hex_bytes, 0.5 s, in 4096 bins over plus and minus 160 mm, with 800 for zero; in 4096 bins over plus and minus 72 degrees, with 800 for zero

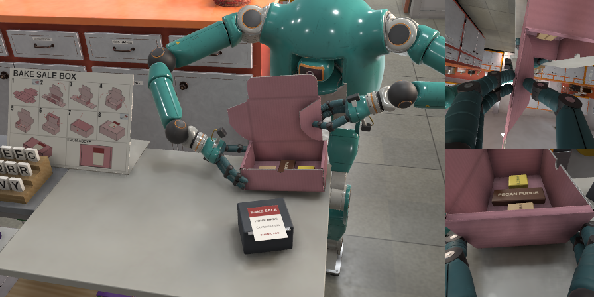R 39 808 1114, 88 41 -23, -26 0 -97, 126, tips 0 -79 142, 12 82 141, -12 80 143. L 233 675 1135, -88 42 21, -19 10 -98, 11, tips 0 13 143, 12 -14 145, -12 -16 145. Base. Camera 1600, -3 55 83, 100 5 0

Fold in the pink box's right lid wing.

8008008008008008000008008008008008008008008008007E27B58647E77FC80FF538007D47F98008267FB8008287FE800800800
